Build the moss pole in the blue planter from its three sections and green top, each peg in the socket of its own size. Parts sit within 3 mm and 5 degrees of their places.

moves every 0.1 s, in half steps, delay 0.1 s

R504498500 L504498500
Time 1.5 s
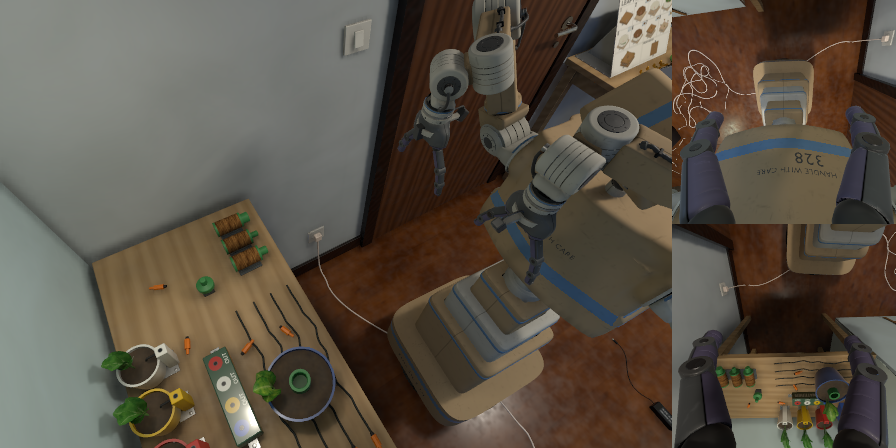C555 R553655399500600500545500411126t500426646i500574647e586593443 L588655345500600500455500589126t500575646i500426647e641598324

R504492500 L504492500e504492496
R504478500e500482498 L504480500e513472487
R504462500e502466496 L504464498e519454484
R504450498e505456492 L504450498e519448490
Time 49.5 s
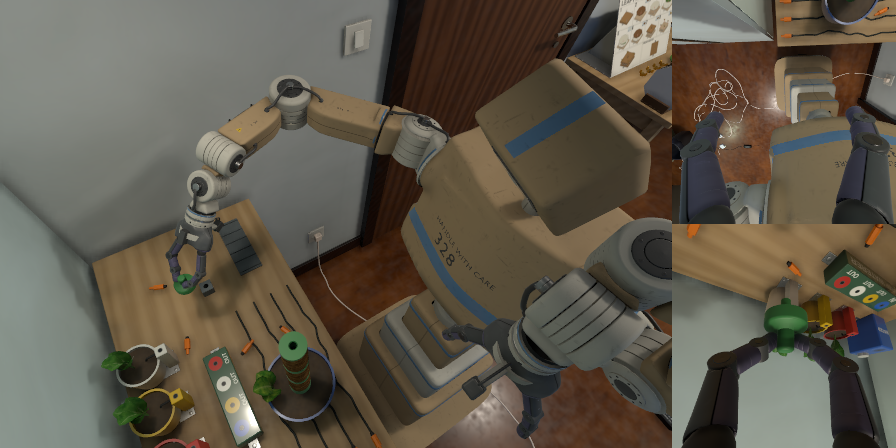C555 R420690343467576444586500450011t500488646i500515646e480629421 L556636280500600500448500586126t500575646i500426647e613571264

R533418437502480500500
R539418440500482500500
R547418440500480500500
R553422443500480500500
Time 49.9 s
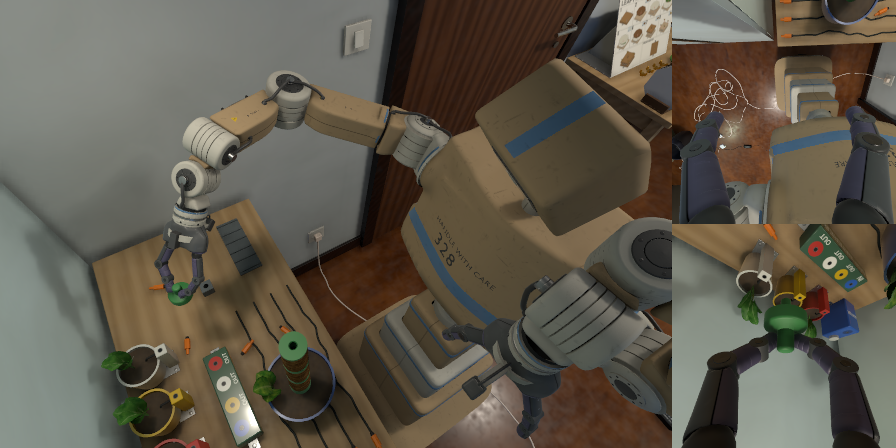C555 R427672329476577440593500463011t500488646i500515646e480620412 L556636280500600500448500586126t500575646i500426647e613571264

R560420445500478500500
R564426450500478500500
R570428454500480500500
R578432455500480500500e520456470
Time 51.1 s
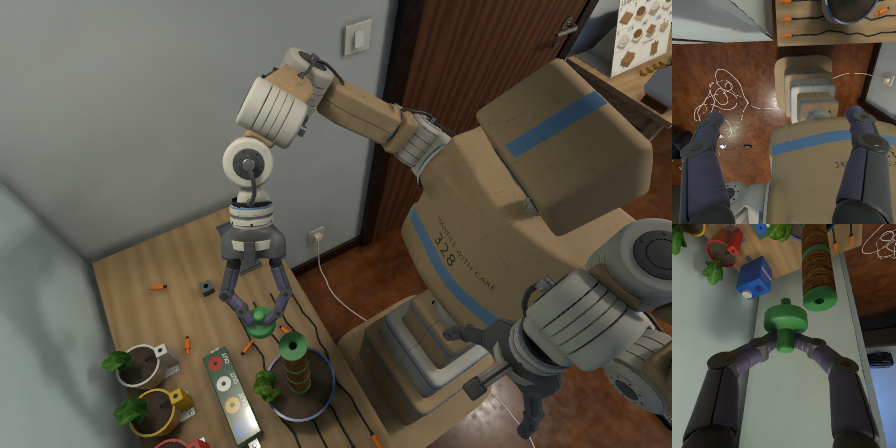C555 R479638301504577436600501507011t500488646i500515646e489601396 L556636280500600500448500586126t500575646i500426647e613571263

R545506482500492498500
R521502492
hold
hold
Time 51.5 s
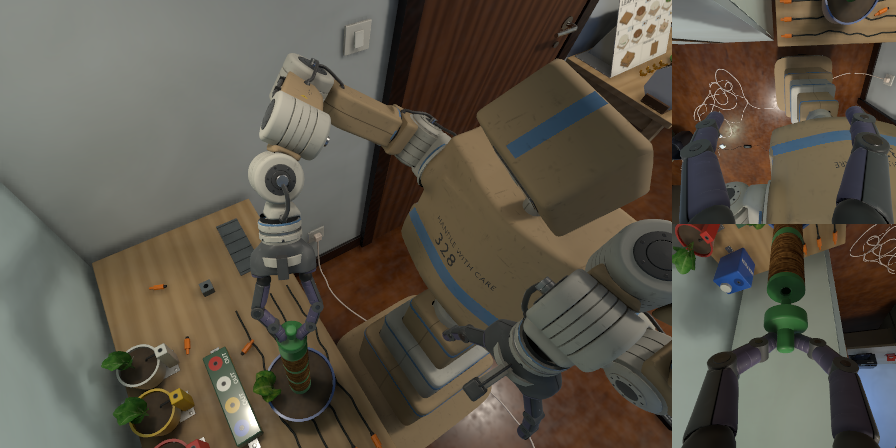C555 R487639298508577436599500512011t500488646i500515646e489601395 L556636280500600500448500586126t500575646i500426647e613571263

hold
hold
R502498502
hold
R502498502
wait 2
R502500502
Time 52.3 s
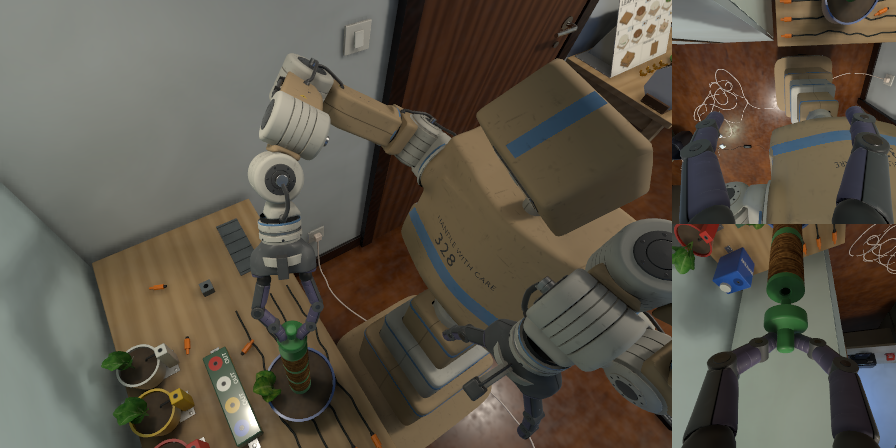C555 R487640298508577436599500512011t500488646i500515646e489602395 L556636280500600500448500586126t500575646i500426647e613571263

R502502500
R502506500500500498500
R500512500
R500514502
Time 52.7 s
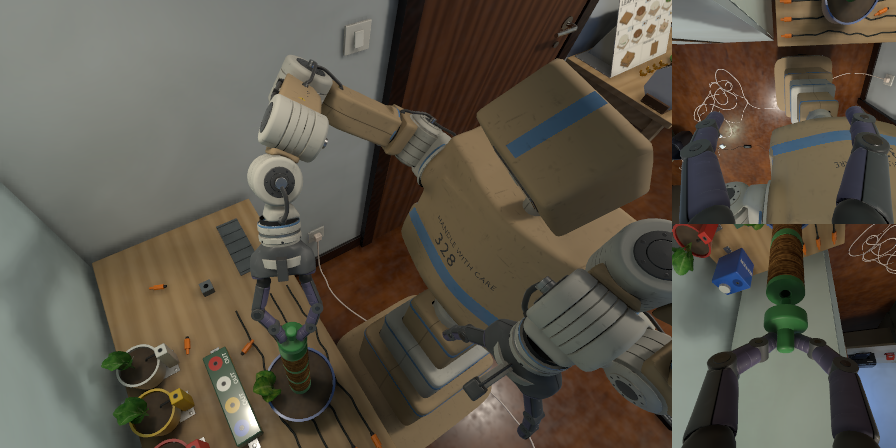C555 R486642298509577436599499512011t500488646i500515646e488603395 L556636280500600500448500586126t500575646i500426647e613571263

R502516502
R502520502
R502522502
R504520502
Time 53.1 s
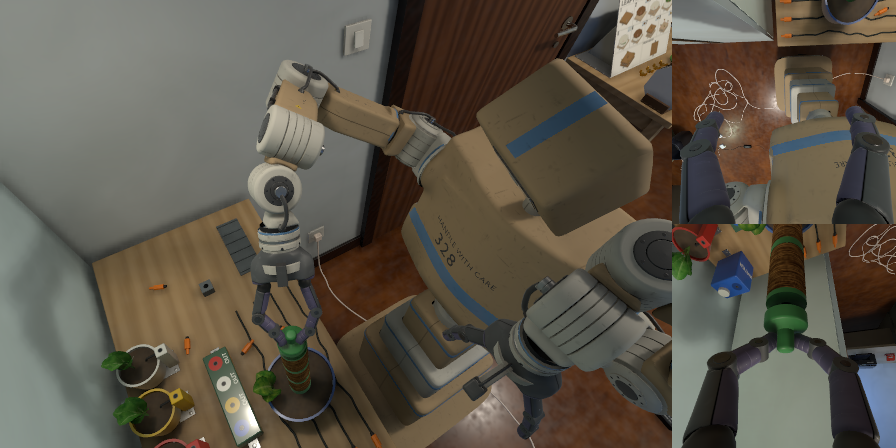C555 R486646298509577436599499512011t500488646i500515646e486606395 L556636280500600500448500586126t500575646i500426647e613571263

R504516500
R502510500
R502504502
hold
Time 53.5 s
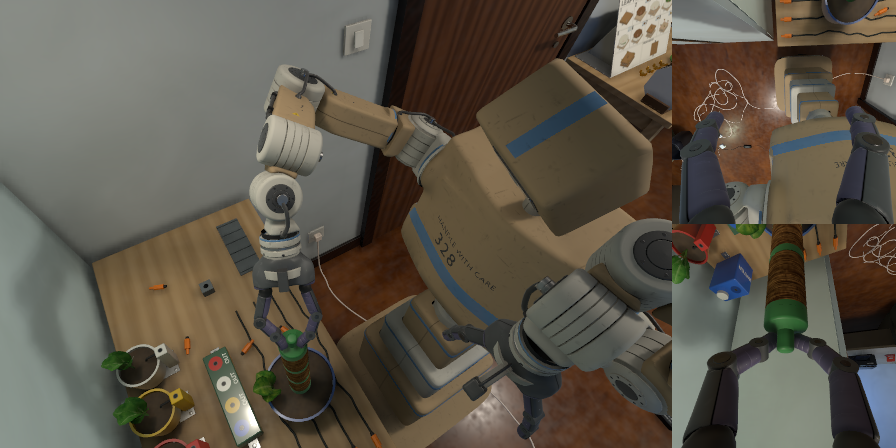C555 R487649298509576436599499512011t500488646i500515646e485607396 L556636280500600500448500586126t500575646i500426647e613571263

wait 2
Rt500507497i500489496
Rt500499500i500499500
Rt500498500i500502500
Rt500496500i500504500
Rt500490500i500509500
Rt500489500i500510500
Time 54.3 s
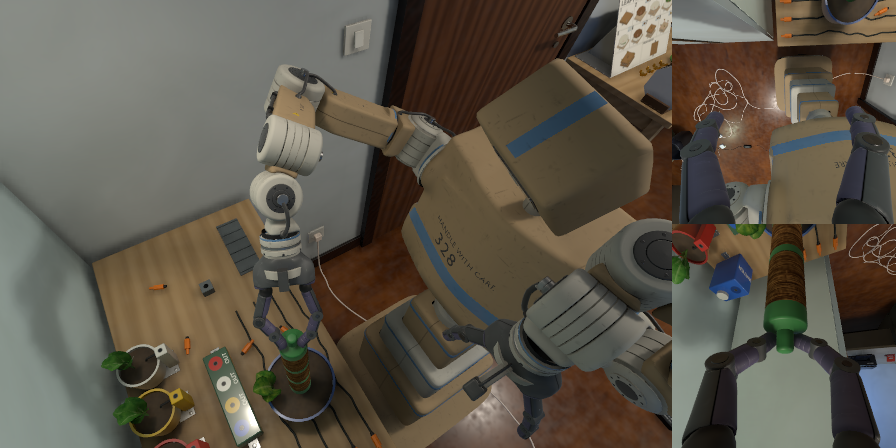C555 R486649298509577436599499512020t500482646i500519646e485607396 L556636280500600500448500586126t500575646i500426647e613571263

Rt500493500i500510500
Ri500503500
R502494504i500499500
R501490508
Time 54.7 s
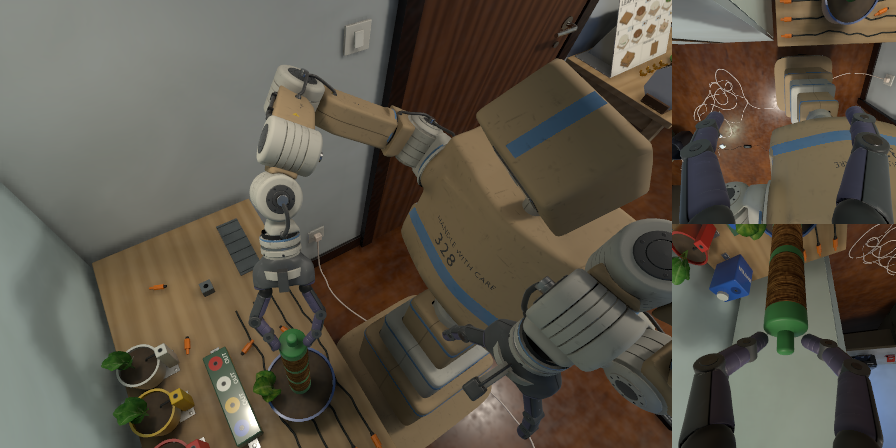C555 R486649298509577436599499512034t500475646i500526646e485607396 L556636280500600500448500586126t500575646i500426647e613571263

R501480514
R500466524
R499454532
R497442538e516468525
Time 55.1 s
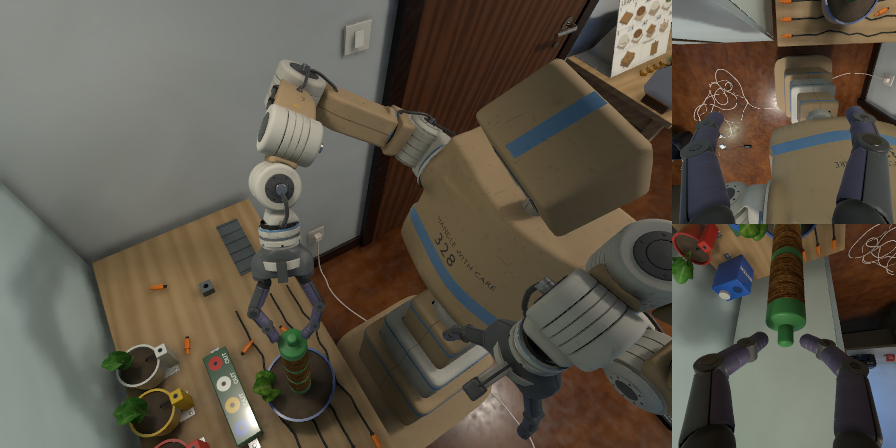C555 R486643303508577436599499512033t500475646i500524646e486605400 L556636280500600500448500586126t500575646i500426647e613571263

R497434540
R497436538
R498446528
R502462520
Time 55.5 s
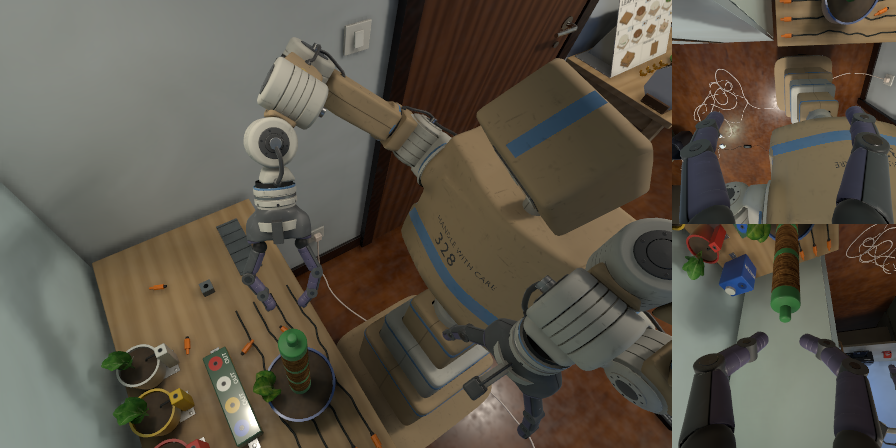C555 R485630311508576436599499512033t500475646i500524646e491598405 L556636280500600500448500586126t500575646i500426647e613571263

R503478512
hold
hold
hold
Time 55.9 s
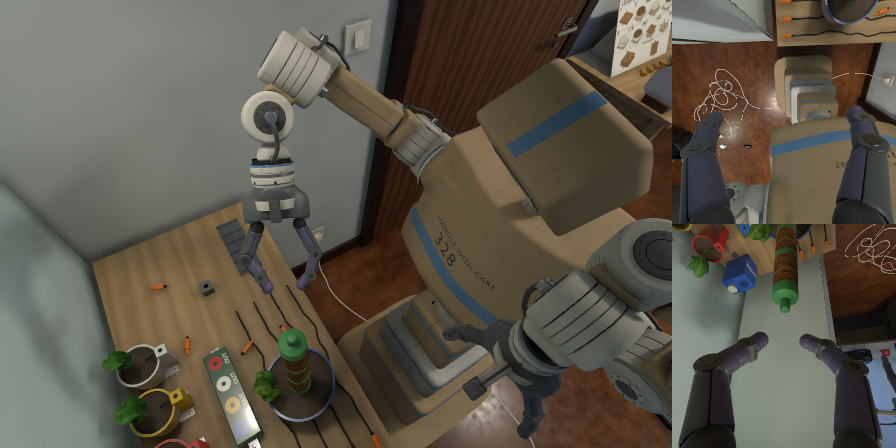C555 R485627312509577436599499512033t500475646i500524646e492596405 L556636280500600500448500586126t500575646i500426647e613571263

hold
hold
hold
hold
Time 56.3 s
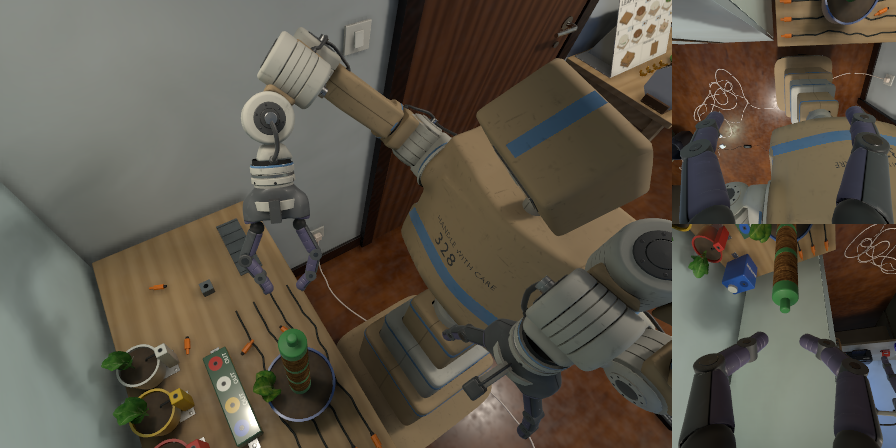C555 R485627312509577436599499512033t500475646i500524646e492596405 L556636280500600500448500586126t500575646i500426647e613571263

hold
hold
hold
hold
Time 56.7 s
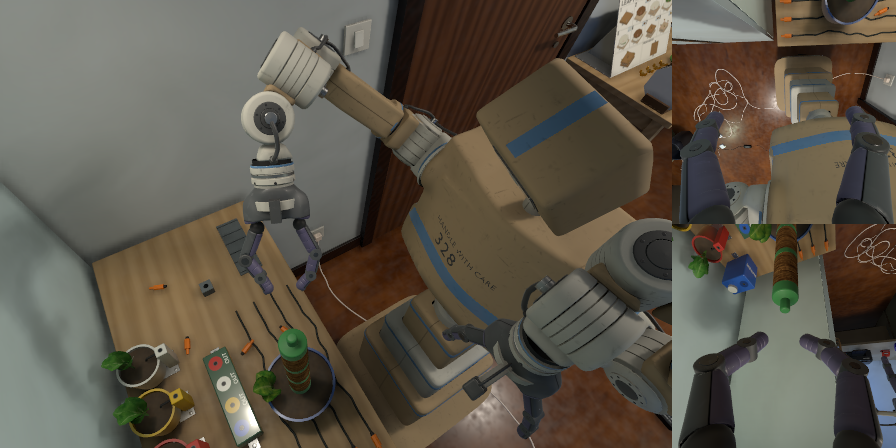C555 R485627312509577436599499512033t500475646i500524646e492596405 L556636280500600500448500586126t500575646i500426647e613571263

done
